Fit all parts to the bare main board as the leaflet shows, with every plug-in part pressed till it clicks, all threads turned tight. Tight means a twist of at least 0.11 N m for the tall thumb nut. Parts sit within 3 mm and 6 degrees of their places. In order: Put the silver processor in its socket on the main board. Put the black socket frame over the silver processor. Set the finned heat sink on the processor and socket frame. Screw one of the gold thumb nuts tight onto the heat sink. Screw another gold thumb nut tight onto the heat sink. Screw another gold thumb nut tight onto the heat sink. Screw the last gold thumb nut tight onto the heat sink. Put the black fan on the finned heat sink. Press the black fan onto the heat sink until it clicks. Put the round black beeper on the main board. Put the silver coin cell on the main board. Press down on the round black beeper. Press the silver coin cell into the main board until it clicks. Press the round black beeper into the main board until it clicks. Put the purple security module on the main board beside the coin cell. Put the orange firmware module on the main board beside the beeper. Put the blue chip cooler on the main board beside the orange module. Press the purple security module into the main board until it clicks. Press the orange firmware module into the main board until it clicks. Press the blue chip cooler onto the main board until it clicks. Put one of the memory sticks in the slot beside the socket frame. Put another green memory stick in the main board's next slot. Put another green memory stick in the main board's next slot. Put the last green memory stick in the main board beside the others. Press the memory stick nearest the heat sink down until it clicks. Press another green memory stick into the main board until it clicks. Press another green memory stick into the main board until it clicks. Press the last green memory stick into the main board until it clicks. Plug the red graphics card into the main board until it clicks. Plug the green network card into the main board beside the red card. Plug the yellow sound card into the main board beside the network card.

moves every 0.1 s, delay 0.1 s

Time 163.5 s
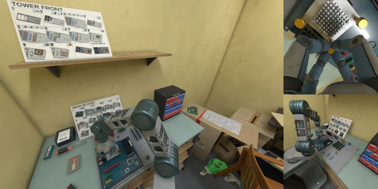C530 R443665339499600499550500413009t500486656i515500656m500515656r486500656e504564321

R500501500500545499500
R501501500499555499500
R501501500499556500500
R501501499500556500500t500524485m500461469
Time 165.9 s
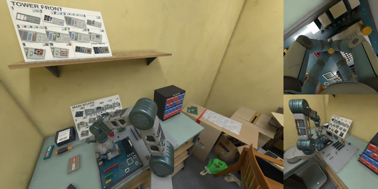C530 R443665339500600500586500551009t500486656i515500656m500515656r486500656e502562321

R501501500500552500500
R501501500500533500500
hold
R501501500500502500500
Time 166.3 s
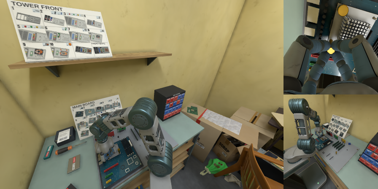C530 R443665339500600500600500494009t500486656i515500656m500515656r486500656e502562321

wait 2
Rt500518489i470500480m500469478r530500479
Rt500506497i489500494m500489494r511500494
Rt500499500i501500500m500501500r499500500
Rt500497500i503500500m500503500r497500500
Rt500497500i503500500m500503500r497500500
hold
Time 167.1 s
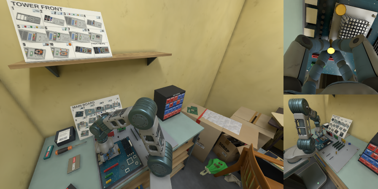C530 R443665339500600500600500493015t500483656i517500656m500517657r484500657e502562321

hold
Ri501500500m500501500
R500499501
R500498501i501500500
R500497500500496500500
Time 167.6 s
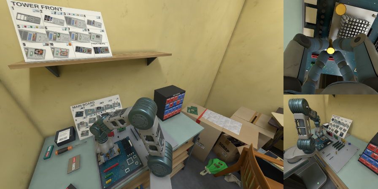C530 R444665339500600500600500494018t500482656i519500656m500519657r482500657e502561321

R500497500500476500500i499500500
R500498500500454500500
R500499500500442500500
R500500500500440500500
